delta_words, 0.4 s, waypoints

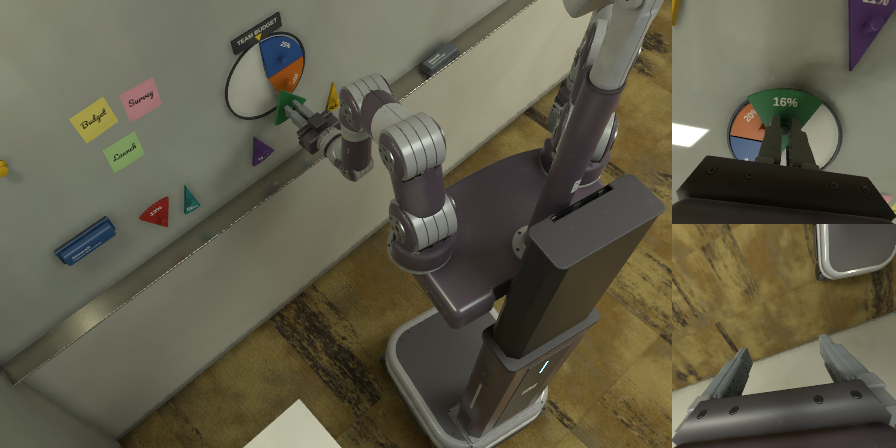R 548 1384 1145, 0 100 0, -87 0 -49, 94. L -170 1174 1031, -66 0 75, -75 4 -66, 13. Base. Camera 2237, -5 86 52, 100 6 0

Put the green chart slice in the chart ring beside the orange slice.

R right 0 tipaway 0 L left 34 up 17 near 11 tipnear 14 tipleft 16 close 6 B500500500
